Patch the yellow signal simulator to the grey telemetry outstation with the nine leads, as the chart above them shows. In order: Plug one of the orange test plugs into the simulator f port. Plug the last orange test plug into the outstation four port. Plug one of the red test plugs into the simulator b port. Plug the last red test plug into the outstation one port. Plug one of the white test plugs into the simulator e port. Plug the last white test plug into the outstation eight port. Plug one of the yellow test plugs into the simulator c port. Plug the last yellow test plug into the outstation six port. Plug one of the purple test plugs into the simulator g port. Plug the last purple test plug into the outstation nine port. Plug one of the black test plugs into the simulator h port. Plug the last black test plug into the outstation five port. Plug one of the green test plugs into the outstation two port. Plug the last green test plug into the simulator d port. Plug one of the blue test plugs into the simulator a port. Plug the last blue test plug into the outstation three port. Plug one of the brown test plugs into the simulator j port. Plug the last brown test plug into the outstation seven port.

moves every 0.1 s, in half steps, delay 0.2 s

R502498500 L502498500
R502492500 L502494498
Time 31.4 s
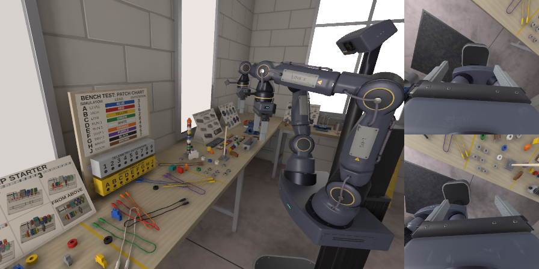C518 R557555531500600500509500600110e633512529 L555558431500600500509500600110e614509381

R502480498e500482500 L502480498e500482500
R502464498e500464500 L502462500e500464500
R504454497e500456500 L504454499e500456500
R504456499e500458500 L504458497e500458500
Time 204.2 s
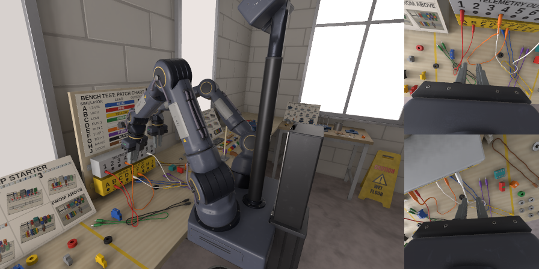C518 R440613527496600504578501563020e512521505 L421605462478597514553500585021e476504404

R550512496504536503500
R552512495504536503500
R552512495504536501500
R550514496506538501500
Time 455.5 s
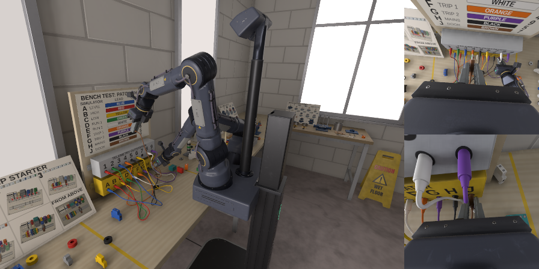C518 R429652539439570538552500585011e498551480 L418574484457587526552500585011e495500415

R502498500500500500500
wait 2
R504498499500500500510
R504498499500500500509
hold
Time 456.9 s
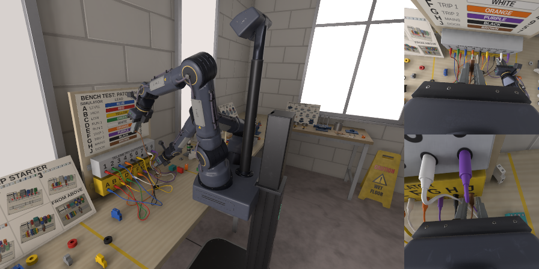C518 R432647537439570538553500585020e501548478 L418574484457587526552500585011e496500415

R528398484 L510508513
R521398491 L520522530497500496500
R522396497500500498500 L529536551495500495500
R526400501497500496500 L535546564495500493500
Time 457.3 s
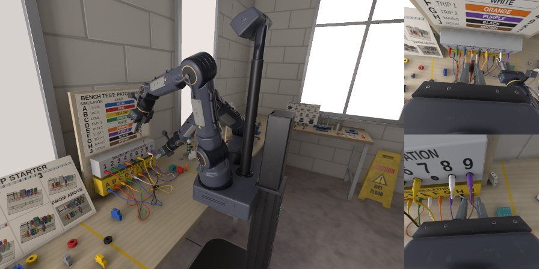C518 R437625534439570538552500585020e514529479 L421578488459588525552500585011e494500417

R546416514492500489500 L538552572495502493500
R569438531487500481500 L538554574495502493500
R582462544485502476500 L533558570495500493500
R591482551482500470500 L527564565497500492500
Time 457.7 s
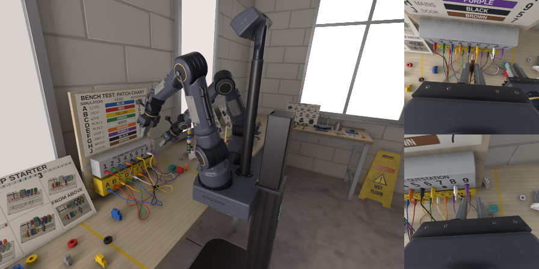C518 R447609537445577533552500585020e529508495 L427588502464590522553501585011e487499431

R594492552482500468500 L511574555497500494500
R591494551482500470500 L496580543
R582494542484500474500 L484582528500500498500
R571494535487502477500 L478582519
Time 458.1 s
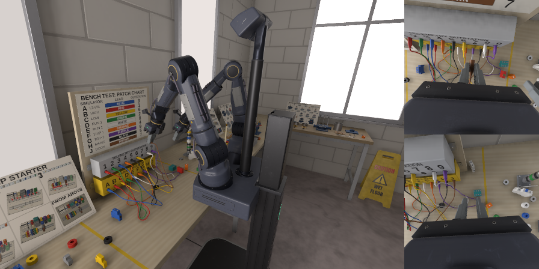C518 R466606548464591522552500585020e542498522 L430605515467593519553501585011e479502449

R554496527489502481500 L479574511
R537498519492500487500 L485562506
R519498510 L492546503
R508498501500500498500 L498534500
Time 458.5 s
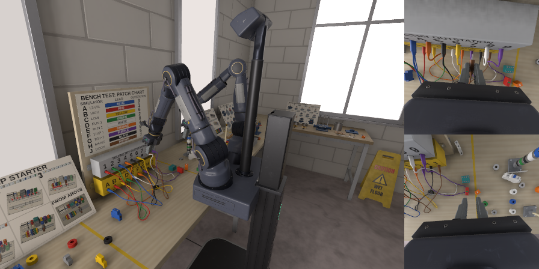C518 R478605555476596514552501585020e549497533 L425621518468593519553500585011e472508462

L500518498
hold
L502498500
hold
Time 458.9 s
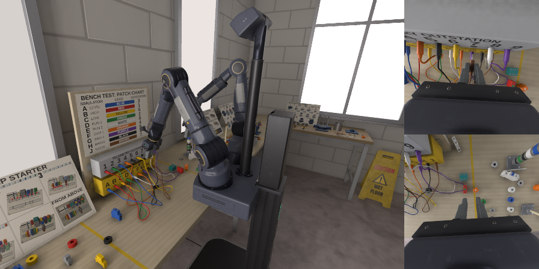C518 R479605555477596514552500585020e550496534 L424626518468593520553500585011e471510466

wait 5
L500498498
hold
hold
L494500503502500502500
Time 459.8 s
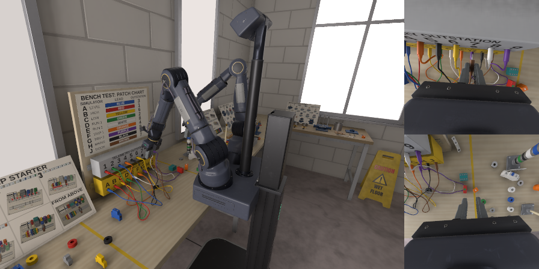C518 R479605555477596514552500585020e550496534 L424626518468593519553500585011e471510466

L489498508
L489498508500500502500
L491498505500500502500
L493498505
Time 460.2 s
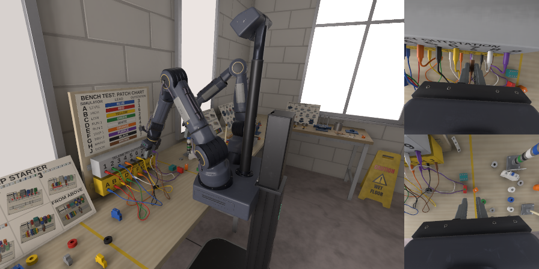C518 R479605555477596514552500585020e550496534 L422626520467592520553500585011e470511467

L493498505
L493498505
L493498505
hold
